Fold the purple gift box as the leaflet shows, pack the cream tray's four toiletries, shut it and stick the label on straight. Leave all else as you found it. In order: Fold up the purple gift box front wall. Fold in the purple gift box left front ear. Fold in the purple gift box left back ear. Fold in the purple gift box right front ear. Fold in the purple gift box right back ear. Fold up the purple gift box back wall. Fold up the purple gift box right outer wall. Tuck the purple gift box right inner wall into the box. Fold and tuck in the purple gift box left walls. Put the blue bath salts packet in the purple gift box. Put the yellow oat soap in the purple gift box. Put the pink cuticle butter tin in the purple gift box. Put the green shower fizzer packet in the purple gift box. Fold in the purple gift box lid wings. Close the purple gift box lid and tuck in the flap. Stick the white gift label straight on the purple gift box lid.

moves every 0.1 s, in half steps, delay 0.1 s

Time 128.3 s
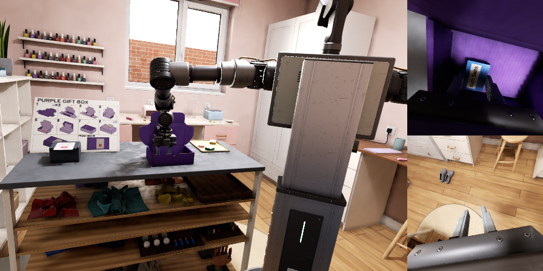C513 R702589567536582544578499437026e723494550 L455606543499600502592500539045e459499499

L501504503
hold
L503504503
hold
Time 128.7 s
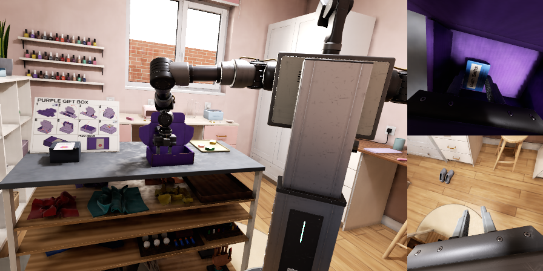C513 R702589567536582544578499437026e723494550 L455606543499600502592500540045e459499499

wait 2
L501504503500500500514
L501504503500500500509
L502504501
hold
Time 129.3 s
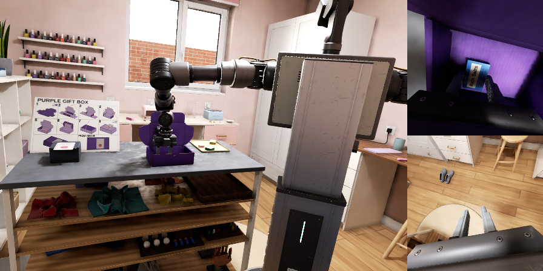C513 R702589567536582544578499437026e723494550 L455606543499600502592500540055e459500499

hold
hold
Le504488472
Le500468487
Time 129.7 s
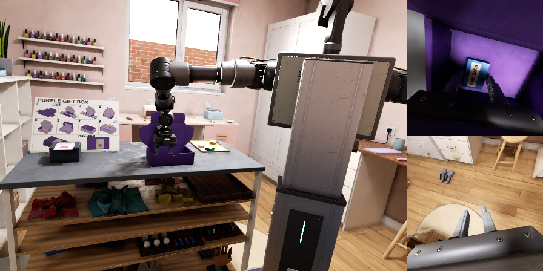C513 R702589567536582544578499437026e723494550 L455606543499600502592500540054e459500498

Le496452499
L501502503e500450506
Le501454504
Le501454503
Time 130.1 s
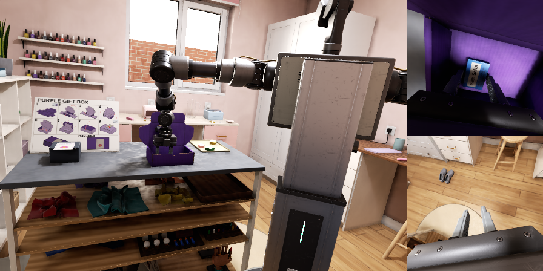C513 R702589567536582544578499437026e723494550 L455606543499600502592500540054e458493505

Le502456507
Le503456510
Le504462514
Le504464512
